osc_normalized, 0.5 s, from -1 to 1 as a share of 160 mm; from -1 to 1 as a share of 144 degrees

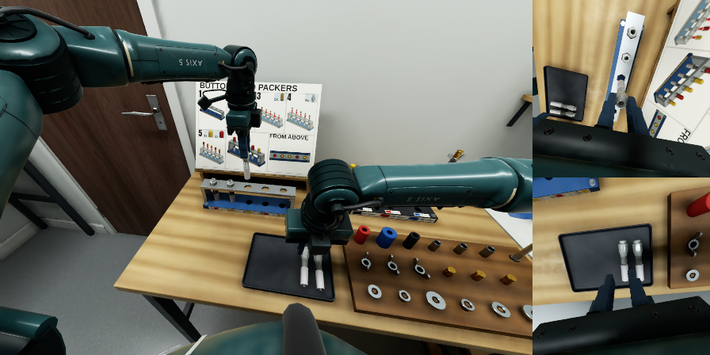R 356 -45 105, 14 2 -99, 11 -99 -1, 23. L 558 133 216, 0 0 -100, 100 0 0, 18. Base. Head 8 39. Camera 114 12 492, 77 11 -63, 14 -99 0

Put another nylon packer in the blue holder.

[-0.094, -0.026, -0.225, -0.011, 0.038, -0.052, 0.58, 0.000, 0.000, 0.000, 0.000, 0.000, 0.000, 0.83, 0.000, 0.000, 0.000, 0.000, 0.000]
